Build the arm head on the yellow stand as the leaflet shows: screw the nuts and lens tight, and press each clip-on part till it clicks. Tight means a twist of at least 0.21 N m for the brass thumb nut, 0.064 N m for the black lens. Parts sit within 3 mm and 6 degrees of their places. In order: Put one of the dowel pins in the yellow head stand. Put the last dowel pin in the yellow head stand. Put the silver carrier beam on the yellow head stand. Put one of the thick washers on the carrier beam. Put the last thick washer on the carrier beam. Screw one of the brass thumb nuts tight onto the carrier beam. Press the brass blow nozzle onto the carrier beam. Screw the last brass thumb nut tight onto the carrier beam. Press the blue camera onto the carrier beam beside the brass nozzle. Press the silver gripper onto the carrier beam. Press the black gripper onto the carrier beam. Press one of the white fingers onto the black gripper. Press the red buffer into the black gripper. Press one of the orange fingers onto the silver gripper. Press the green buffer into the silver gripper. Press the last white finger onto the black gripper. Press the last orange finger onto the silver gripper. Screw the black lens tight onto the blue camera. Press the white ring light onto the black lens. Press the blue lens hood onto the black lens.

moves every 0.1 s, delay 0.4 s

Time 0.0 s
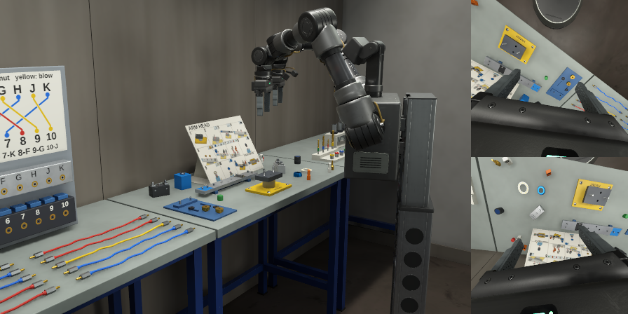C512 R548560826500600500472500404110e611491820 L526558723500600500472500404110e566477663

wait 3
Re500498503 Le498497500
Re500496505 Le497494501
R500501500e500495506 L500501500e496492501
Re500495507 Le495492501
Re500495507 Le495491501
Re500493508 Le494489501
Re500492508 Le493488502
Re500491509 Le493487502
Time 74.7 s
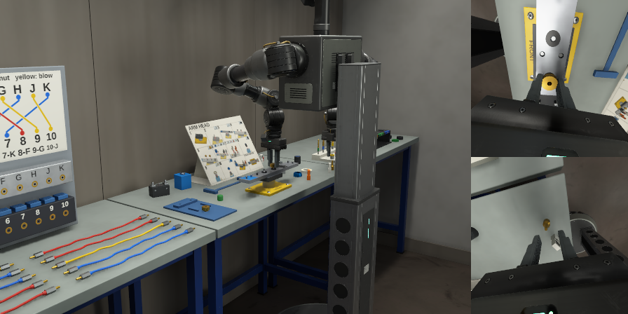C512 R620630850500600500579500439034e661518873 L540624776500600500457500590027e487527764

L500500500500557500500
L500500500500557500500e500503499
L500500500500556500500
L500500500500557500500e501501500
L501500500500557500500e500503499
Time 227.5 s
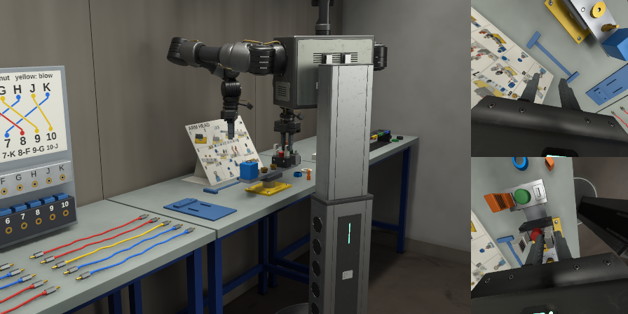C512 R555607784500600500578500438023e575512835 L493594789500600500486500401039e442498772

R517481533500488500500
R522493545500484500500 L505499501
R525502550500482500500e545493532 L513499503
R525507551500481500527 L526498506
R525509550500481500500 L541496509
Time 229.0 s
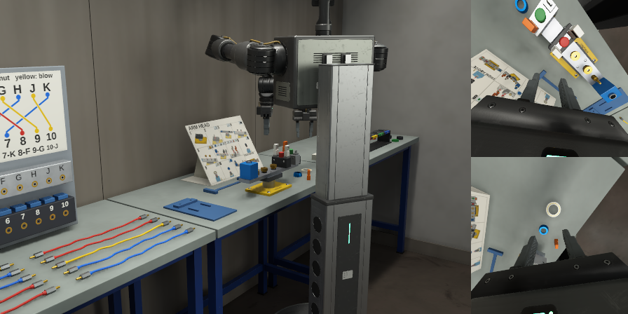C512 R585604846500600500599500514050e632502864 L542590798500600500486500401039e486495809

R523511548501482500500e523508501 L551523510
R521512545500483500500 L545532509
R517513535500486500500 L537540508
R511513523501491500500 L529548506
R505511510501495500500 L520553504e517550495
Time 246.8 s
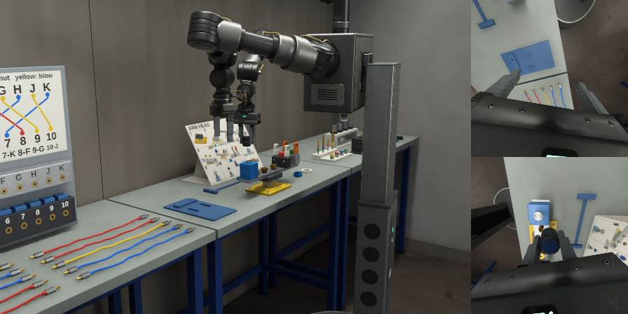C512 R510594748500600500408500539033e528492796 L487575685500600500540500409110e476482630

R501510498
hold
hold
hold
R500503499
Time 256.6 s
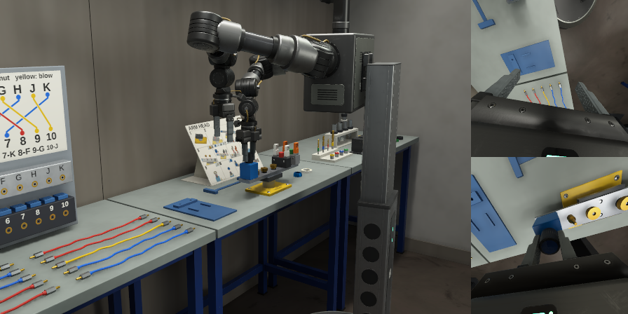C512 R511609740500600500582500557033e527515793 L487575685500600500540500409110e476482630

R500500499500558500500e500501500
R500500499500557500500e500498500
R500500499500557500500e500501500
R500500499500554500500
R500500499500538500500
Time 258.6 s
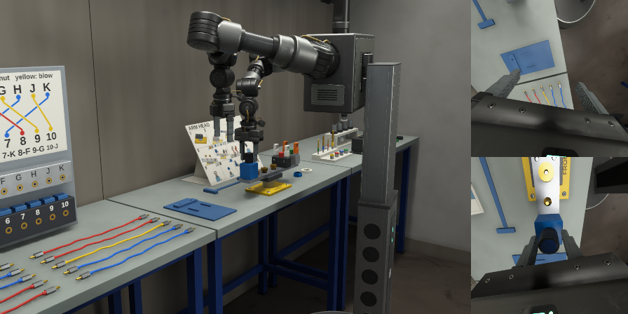C512 R512609740500600500596500472046e526509791 L487575685500600500540500409110e476482630

R500500500500444500500e500500500
R500499500500444500500e500500500
R500499500500443500500e500500501 Le500499501
R500500500500442500500
R500501500499442500500e500499501
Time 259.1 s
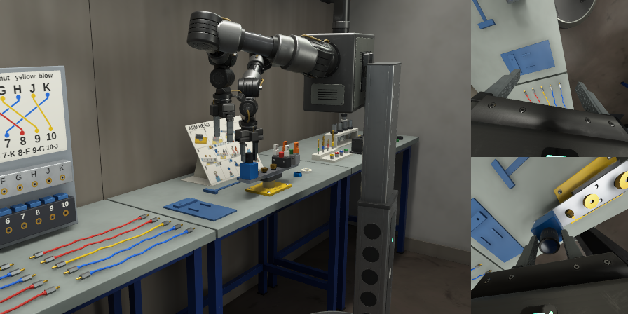C512 R512609740500600500572500569046e526505789 L487575685500600500540500409110e476483630

R500499500500443500500e500500501
R501500500500443500500e500502501
R501500500500443500500e500500499
R500500500500443500500e500502502 Le500499500
R500500500500443500500
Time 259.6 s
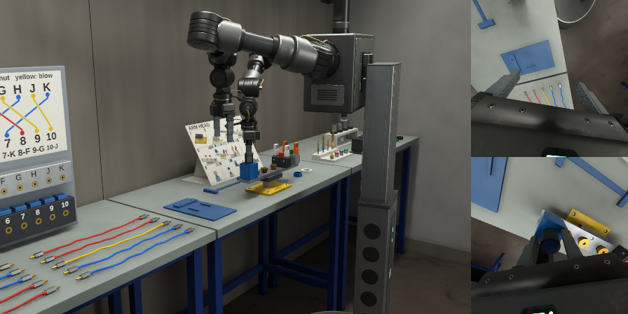C512 R511608740500600500467500594046e526504788 L487575685500600500540500409110e476482630

R500500501500444500500e500499500
R500499500500443500500e500501501
R501500500500443500500e500504503
R500500500500444500500e499498500
R500500500500443500500e499499500
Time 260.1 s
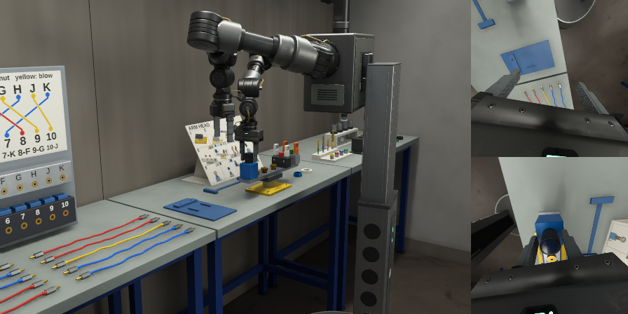C512 R511608740500600500404500529046e526503788 L487575685500600500540500409110e476482630

R500500500500445500460
R501500500500462500460
R500500500500480500460
R500500500500492500460
hold
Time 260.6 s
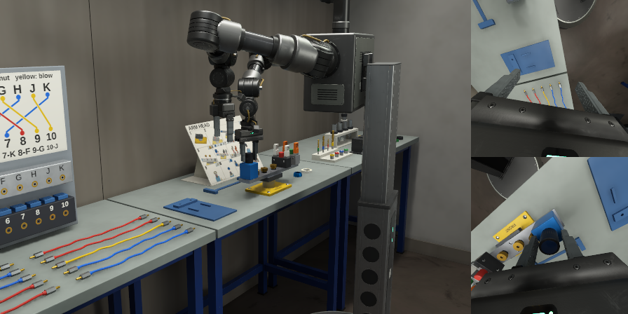C512 R512608740500600500427500432046e526503788 L487575685500600500540500409110e476482630

hold
hold
hold
R500500500500523500506
R500500500500547500500
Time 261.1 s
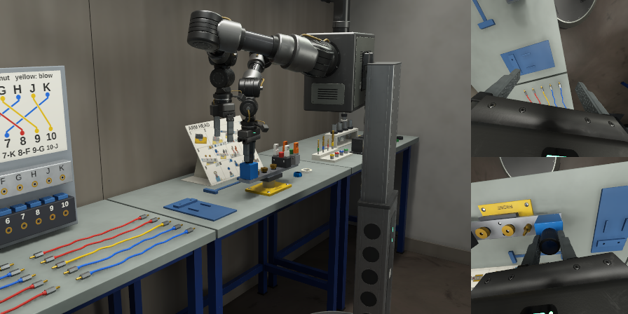C512 R512608740500600500449500414033e526502787 L487575685500600500540500409110e476482630

R500501500500556500500
R500500500500557500500
R500500500500557500500
R500500500500558500500
R500500500500557500500
R500500500499557500500
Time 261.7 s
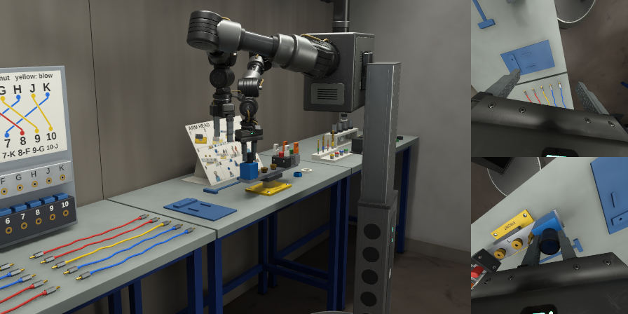C512 R512608740500600500408500461033e526508790 L487575685500600500540500409110e476482630

R501500500500556500500e501509503
R501500500500556500500e500504500
R501500500500557500500e501502503
R501500500500556500500e500499500
R501500500500557500500e500500500
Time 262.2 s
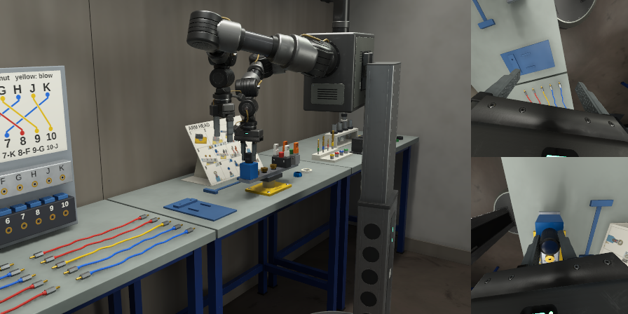C512 R511609740500600500421500561033e527515793 L487575685500600500540500409110e476482630

R501500500500557500500e500499500
R501500499500557500500e500499500
R501500499500558500500e500498500
R501500499500557500500
R501500499500557500500e500499500
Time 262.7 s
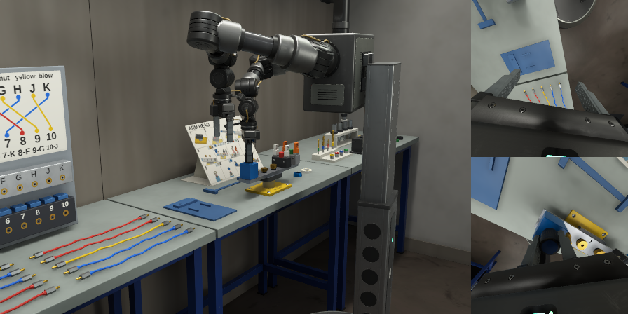C512 R511609740500600500511500599033e527515793 L487575685500600500540500409110e476482630

R501500499500557500500e500498500
R501500499500557500500e499498497
R501500498500557500500e500502499
R500500498500557500500e500501499
R500500498500557500500e500501499
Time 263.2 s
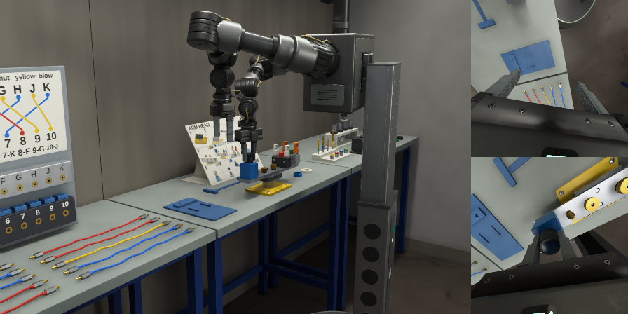C512 R511609741500600500592500540033e527515793 L487575685500600500540500409110e476482630

R500500498500558500500e499498497
R500500499500557500500e500501500
R500500499500553500500
R499500499500538500500e501506501
R499500499500521500513
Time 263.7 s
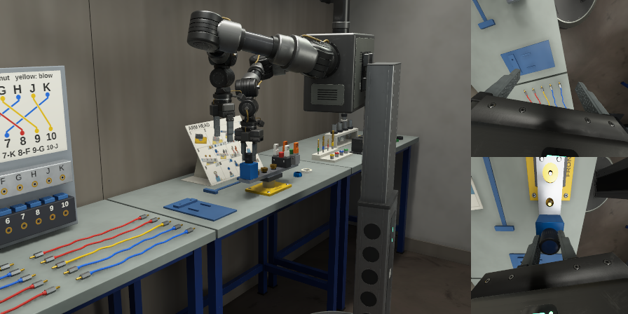C512 R512609741500600500580500440033e527515793 L487575685500600500540500409110e476482630

hold
R499500499500502500500
hold
R500500500500496500500
R501500501500476500500
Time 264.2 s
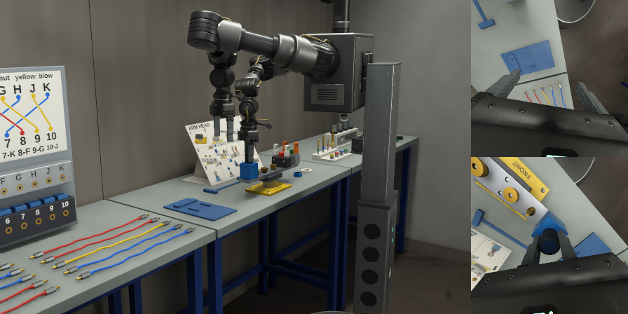C512 R512609740500600500524500403037e528517794 L487575685500600500540500409110e476482630

R501499501500456500500
R501499500500445500500e498485496
R500500499500443500500
R499500500500443500500
R500500500500443500500e498483493
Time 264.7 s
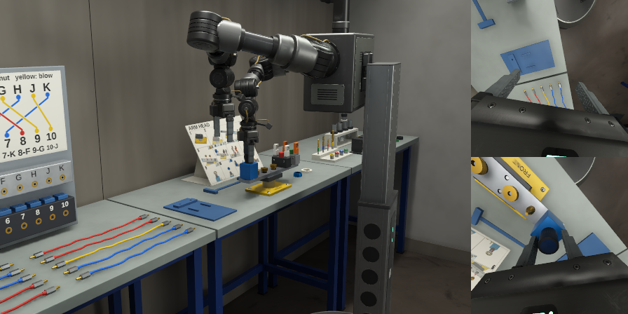C512 R512609740500600500554500416046e527515793 L487575685500600500540500409110e476482630

R500500501500443500500
R501499501500443500500e499490496
R500499500500444500500e500496500 Le500499501
R500500500500444500500
R500500500500443500500e499494497
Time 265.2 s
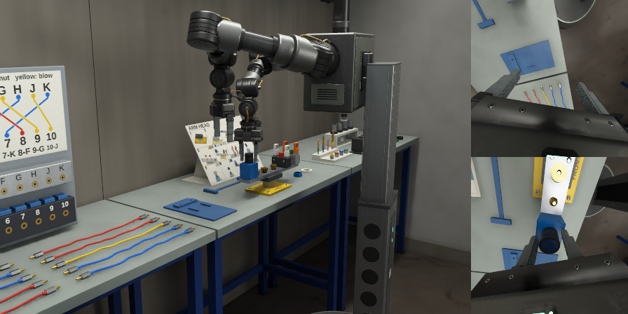C512 R511609740500600500600500494046e526507790 L487575685500600500540500409110e476482630

R500500500500443500500e499496499
R500500500499443500500e500500501 Le500501500
R500500500500444500500e500499500 Le500501500
R500499500500444500500e500502501
R501500500500443500500
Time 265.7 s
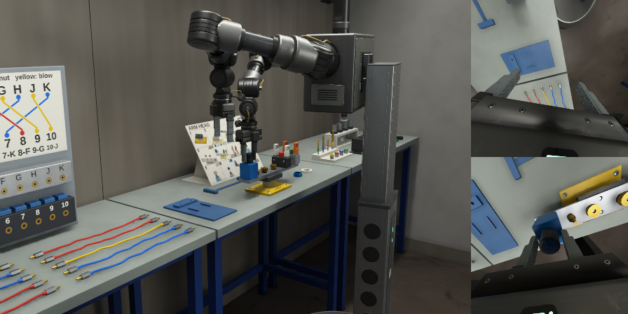C512 R511609740500600500556500583046e526504788 L487575685500600500540500409110e476482630

R501500500500443500500e500500501 Le500500499
R500499500500442500500
R500500500500443500500e500502501 Le499500500
R500500501500443500500e500501501
R501501501500444500500e500503502
